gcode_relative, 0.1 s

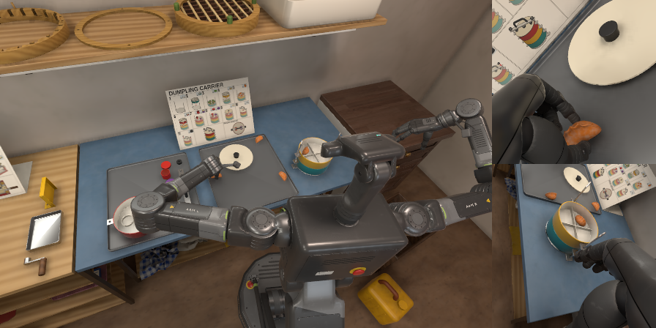R 370 -445 272, 0 0 -100, 34 94 0, 96, tips 15 -12 123, 21 106 124, 4 106 125, -13 107 122, -28 104 102. L 444 350 29, 0 0 -100, -100 -3 0, 12, tips 16 -27 124, 15 -66 126, 7 -44 70, -10 -41 62, -21 -40 57. Base. Camera -262 324 985, 62 -10 -78, -9 -99 5

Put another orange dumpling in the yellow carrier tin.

T2 G91 G1 X0.2 Y-9.0 Z14.7 A0.0 B0.0 C-0.5 S0.0
